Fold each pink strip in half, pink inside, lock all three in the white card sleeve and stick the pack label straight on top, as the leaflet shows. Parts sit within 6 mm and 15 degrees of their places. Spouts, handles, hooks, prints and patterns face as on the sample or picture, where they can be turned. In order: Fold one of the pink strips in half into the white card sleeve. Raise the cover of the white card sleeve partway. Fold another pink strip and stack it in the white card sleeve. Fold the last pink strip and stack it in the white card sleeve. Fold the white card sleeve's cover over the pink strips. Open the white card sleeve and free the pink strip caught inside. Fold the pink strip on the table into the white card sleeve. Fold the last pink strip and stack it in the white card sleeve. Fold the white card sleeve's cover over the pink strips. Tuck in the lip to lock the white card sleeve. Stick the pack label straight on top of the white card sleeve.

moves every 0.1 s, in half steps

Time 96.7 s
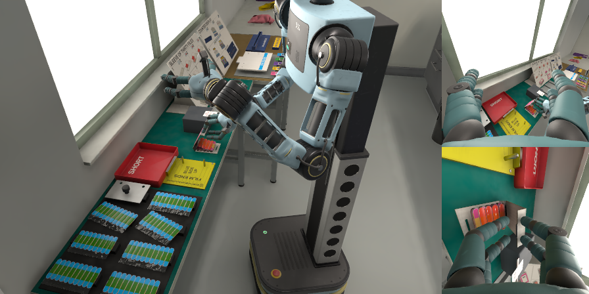C537 R481697540421559517442419512016t519483631i519515630m481516631r481483631e573648587 L474598463450512586585493551112t519566631i519434631m481434631r481566631e553647430

R557534490491500460500
R537512495491500460500
R510480501493500462500m500500501
R486454504493500462500i500501500m500501501
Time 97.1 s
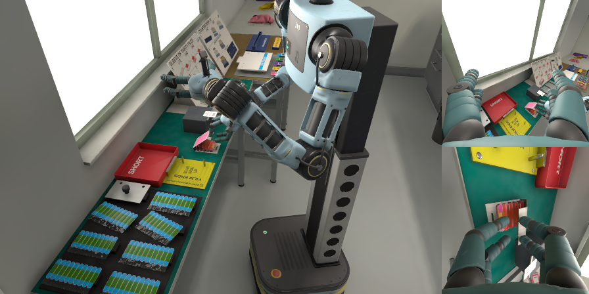C537 R487699540436576514426435516015t519483631i519514631m481515631r481483631e574648587 L474598463450512586585493551112t519566631i519434631m481434631r481566631e553646430

R464438508491500460500i500502501m500502501
R449436510490500457500i500502500
R449446510491500462500m500501500
R456458507494500471500i500501500
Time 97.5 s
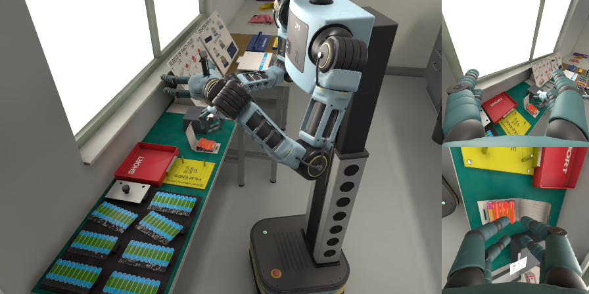C537 R480691541453588510414452519017t519483631i519516631m481516631r481483631e564650584 L474598463450512585585493551112t519566631i519434631m481434631r481566631e553646430

R474474504497500482500
hold
R499496502499500498500
hold
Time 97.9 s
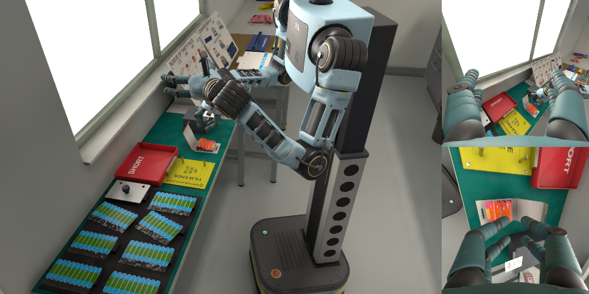C537 R477688541460591509411459519017t519483631i519516631m481516631r481483631e559651582 L474598463450512586585493551112t519566631i519434631m481434631r481566631e553647430

R502500501
hold
R493496502t500488500i500512500m500512500r500488500
R477490506t500477500i500524500m500524500r500476500
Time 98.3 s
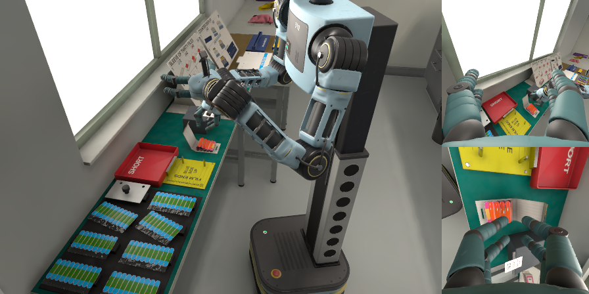C537 R476687542460591509411459519027t519478631i519521631m481521631r481479632e559651582 L474598463450512586585493551112t519566631i519434631m481434631r481566631e553647430

R453480511499500498500t500466500i500534500m500534500r500466500
R426468517t500471500i500530500m500531500r500470500
R404462521499500496500m500521499r500480499
R388460524499500496500
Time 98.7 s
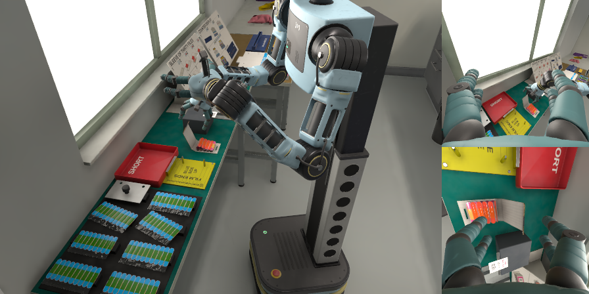C537 R466684544462592508410461520087t519447632i519551632m481551632r481449632e550651579 L474598463450512585585493551112t519566631i519434631m481434631r481566631e553647430

R384466525497500495500m500504499e393476482
R386478526497500495500
R399496524497500495500
R416518521497500495500r500499500
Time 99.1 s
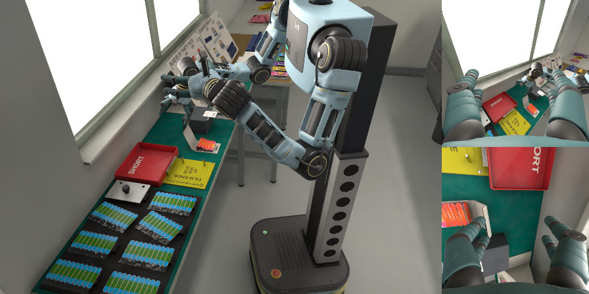C537 R445680548466594507408465520093t519445631i519554632m481555631r481446631e533646576 L474598463450512585585493551112t519566631i519434631m481434631r481566631e553647430

R443538514499502496500
R470552510499502496500
R498552501499500496500
R520542498498500493500
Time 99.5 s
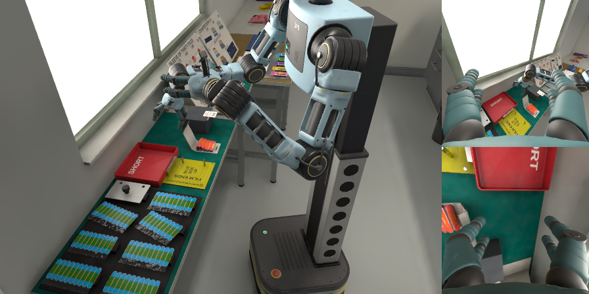C537 R440688549469595507407469521093t519445631i519554632m481555631r481445631e527644574 L474598463450512586585493551112t519566631i519434631m481434631r481566631e553647430

R542526492497500491500
R558508488497500489500
R573500487498500487500
R582498483496500484500
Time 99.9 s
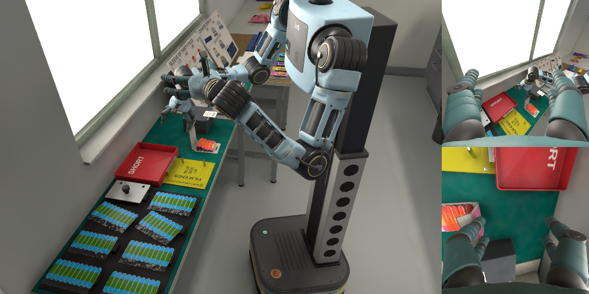C537 R449690547476597506406475521093t519445631i519554632m481555631r481445631e532646574 L474598463450512586585493551112t519566631i519434631m481434631r481566631e553647430

R587508483497500482500
R589522481495500482500
R585542482495500482500
R578558484495500482500
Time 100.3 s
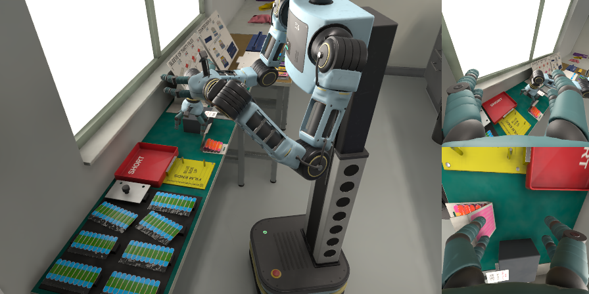C537 R462693544484599503404484522093t519445631i519554632m481555631r481445631e540649575 L474598463450512586586493551112t519566631i519434631m481434631r481566631e553647430

R565570486497500482500
R551574490497500482500
R535568494498500487500
R522554496497500491500
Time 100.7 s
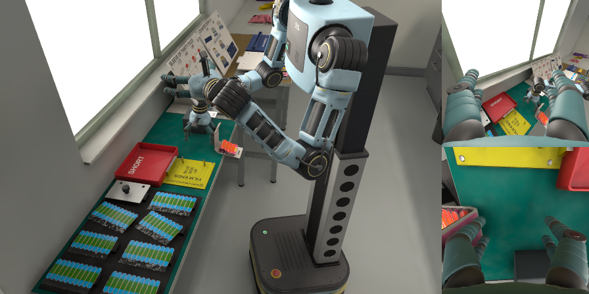C537 R472706542494600501403494522093t519445631i519554632m481555631r481445631e544650574 L474598463450512586585493551112t519566631i519434631m481434631r481566631e553647430

R513536498498500493500
R508518500
hold
hold
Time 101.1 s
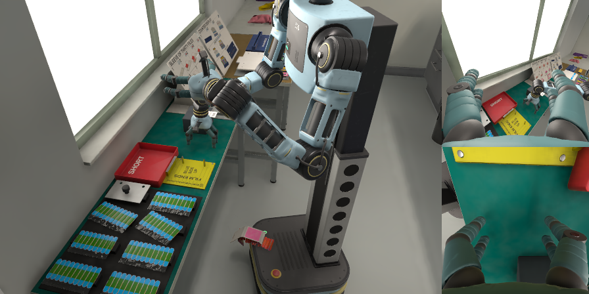C537 R473710542497600501403497522093t519445631i519554632m481555631r481445631e544650573 L474598463450512586585493551112t519566631i519434631m481434631r481566631e553647430

hold
hold
hold
hold
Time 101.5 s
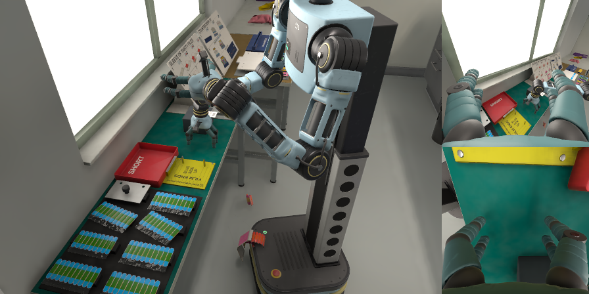C537 R473710542497600501403497522093t519445631i519554632m481555631r481445631e544650573 L474598463450512586585493551112t519566631i519434631m481434631r481566631e553647430

hold
hold
hold
hold
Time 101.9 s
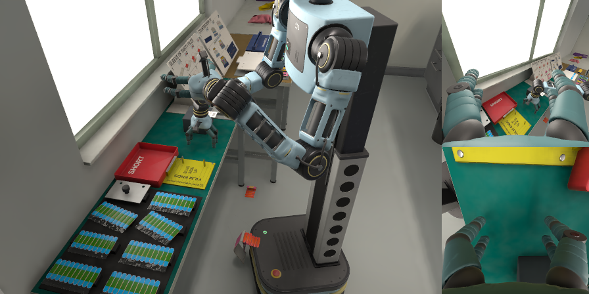C537 R473710542497600501403497522093t519445631i519554632m481555631r481445631e544650573 L474598463450512586585493551112t519566631i519434631m481434631r481566631e553647430

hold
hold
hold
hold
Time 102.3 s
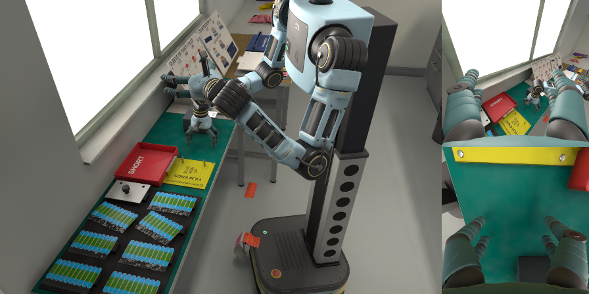C537 R473710542497600501403497522093t519445631i519554632m481555631r481445631e544650573 L474598463450512586585493551112t519566631i519434631m481434631r481566631e553647430

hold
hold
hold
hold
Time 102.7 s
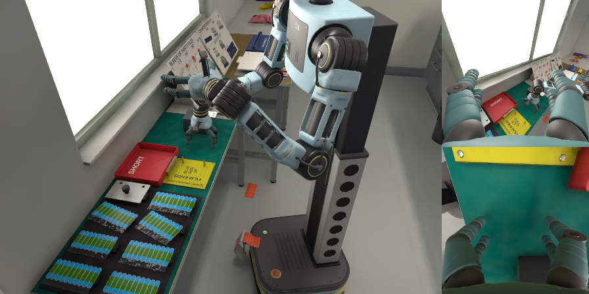C537 R473710542497600501403497522093t519445631i519554632m481555631r481445631e544650573 L474598463450512586585493551112t519566631i519434631m481434631r481566631e553647430

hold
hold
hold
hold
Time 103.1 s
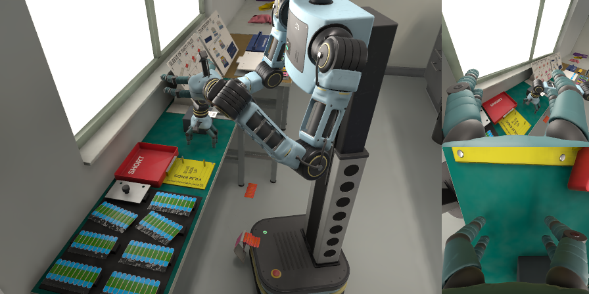C537 R473710542497600501403497522093t519445631i519554632m481555631r481445631e544650573 L474598463450512586585493551112t519566631i519434631m481434631r481566631e553647430

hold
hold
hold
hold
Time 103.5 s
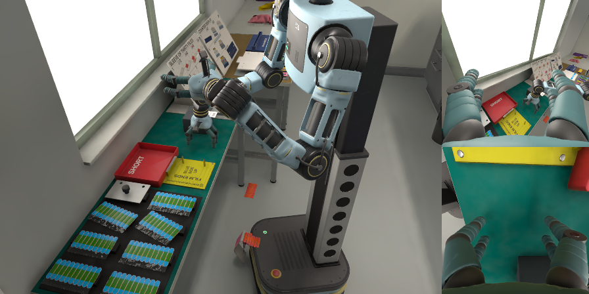C537 R473710542497600501403497522093t519445631i519554632m481555631r481445631e544650573 L474598463450512586585493551112t519566631i519434631m481434631r481566631e553647430

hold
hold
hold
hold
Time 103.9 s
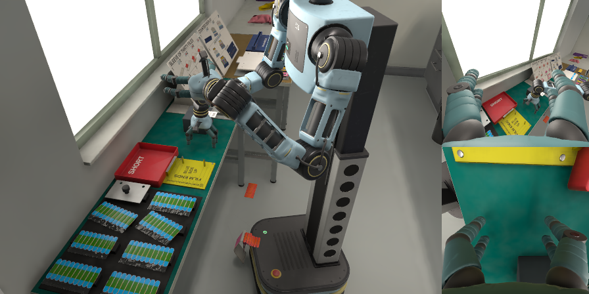C537 R473710542497600501403497522093t519445631i519554632m481555631r481445631e544650573 L474598463450512586585493551112t519566631i519434631m481434631r481566631e553647430

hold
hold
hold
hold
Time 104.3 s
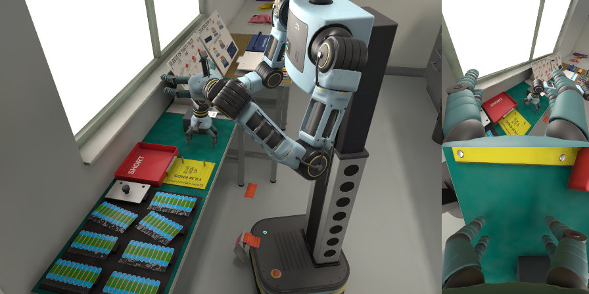C537 R473710542497600501403497522093t519445631i519554632m481555631r481445631e544650573 L474598463450512586585493551112t519566631i519434631m481434631r481566631e553647430

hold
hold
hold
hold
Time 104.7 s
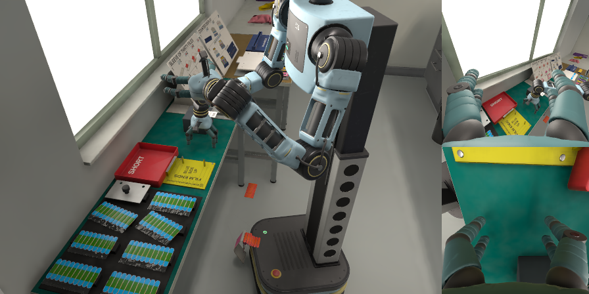C537 R473710542497600501403497522093t519445631i519554632m481555631r481445631e544650573 L474598463450512586585493551112t519566631i519434631m481434631r481566631e553647430

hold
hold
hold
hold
